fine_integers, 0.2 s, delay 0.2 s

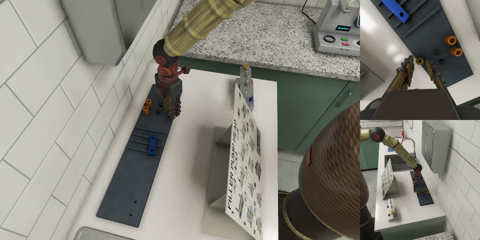R 716 -53 55, 0 0 -100, 89 -46 0, 37. Base. Camera 480 479 779, 21 -56 -81, -94 -33 -1
71617,-5305,5455,-26787,-16365,15,3674,0,0,0

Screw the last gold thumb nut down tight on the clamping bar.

71569,-5344,4305,-25119,-18811,50,3677,-4,-5,0
